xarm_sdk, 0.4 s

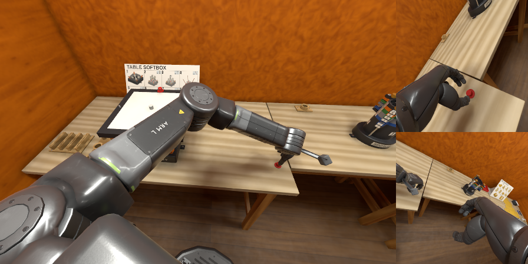R 416 -318 1141, 0 0 -100, 100 0 0, 50, tips 15 14 125, 24 79 125, 6 79 125, -10 40 66, -21 39 60. L 579 -69 851, 0 0 -100, -99 17 0, 33, tips 15 -23 124, 24 -71 125, 6 -71 125, -10 -40 66, -21 -39 59. Base. Head 30 43. Camera 80 39 1395, 60 37 -71, 50 -86 -2
right.set_servo_cartesian([415.7, -317.9, 1140.7, 179.9, -0.2, 90.0])
right.set_gripper_position(442)
right.move_thumb(14.6, 14.3, 124.6)
right.move_index(23.6, 79.2, 125.4)
right.move_middle(6.4, 79.3, 125.1)
right.move_ring(-9.5, 40.2, 65.9)
right.move_little(-21.3, 38.7, 59.6)
left.set_servo_cartesian([578.5, -69.3, 851.5, -179.9, 0.2, -99.7])
left.set_gripper_position(292)
left.move_thumb(14.8, -23.1, 124.4)
left.move_index(23.6, -70.7, 125.4)
left.move_middle(6.3, -71.4, 125.2)
left.move_ring(-9.6, -39.9, 65.7)
left.move_little(-21.4, -39.0, 59.2)
base.move(0.0, 0.0, 0.0)
head.move(30.4, 43.4)

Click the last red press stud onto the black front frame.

right.set_servo_cartesian([415.8, -318.4, 1140.5, 179.8, -0.2, 90.0])
right.set_gripper_position(445)
right.move_thumb(14.6, 14.6, 124.6)
right.move_index(23.5, 79.4, 125.4)
right.move_middle(6.4, 79.4, 125.0)
right.move_ring(-9.6, 40.2, 65.9)
right.move_little(-21.1, 38.7, 59.6)
left.set_servo_cartesian([576.9, -67.6, 851.6, -179.9, 0.2, -99.7])
left.set_gripper_position(293)
left.move_thumb(14.9, -22.9, 124.4)
left.move_little(-21.2, -39.0, 59.3)
base.move(0.0, 0.1, 0.0)
